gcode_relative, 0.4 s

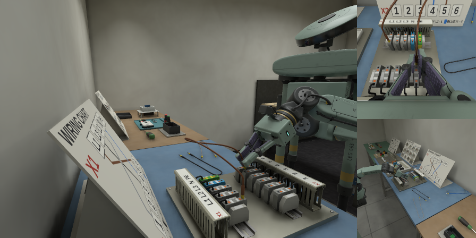R 715 -45 98, 74 -30 -60, -38 -92 0, 7. Base. Camera 1168 170 307, -67 -72 -19, -73 69 -2

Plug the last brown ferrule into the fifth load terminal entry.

G91 G1 X-6.5 Y2.1 Z0.3 A0.0 B0.0 C0.0 S0.4
